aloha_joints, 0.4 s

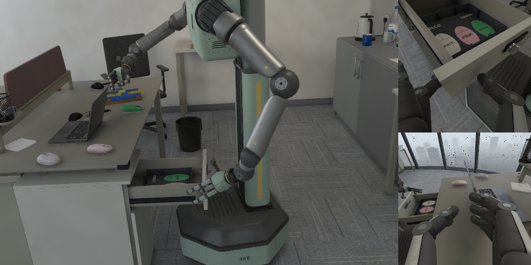R joints 22 75 -50 89 -25 55 126, 493 -312 382, 28 93 -26, 96 -28 4, 18, tips 0 -19 145, 23 17 146, 0 17 146, -23 17 146. L joints -47 37 -9 82 -26 29 82, 153 273 63, 53 -63 -57, -77 -64 -1, 42, tips 0 31 145, 23 -101 131, 0 -28 146, -23 -103 129. Torso joints 657. Base. Camera 358 1745 912, -12 -92 -38, -99 15 -6
[-0.823, 0.642, -0.150, 1.433, -0.449, 0.515, 1.433, 0.33, 0.000, 0.031, 0.145, 0.023, -0.101, 0.131, 0.000, -0.028, 0.146, -0.023, -0.103, 0.129, 0.390, 1.309, -0.875, 1.551, -0.431, 0.955, 2.196, 0.14, 0.000, -0.019, 0.145, 0.023, 0.017, 0.146, 0.000, 0.017, 0.146, -0.023, 0.017, 0.146, 0.657, 0.000, 0.000, 0.000]

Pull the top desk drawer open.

[-0.823, 0.648, -0.148, 1.421, -0.454, 0.527, 1.434, 0.33, 0.000, 0.032, 0.145, 0.023, -0.103, 0.129, 0.000, -0.028, 0.146, -0.023, -0.102, 0.129, 0.389, 1.310, -0.874, 1.552, -0.431, 0.954, 2.196, 0.14, 0.000, -0.019, 0.145, 0.023, 0.017, 0.146, 0.000, 0.017, 0.146, -0.023, 0.017, 0.146, 0.656, 0.000, 0.000, 0.000]
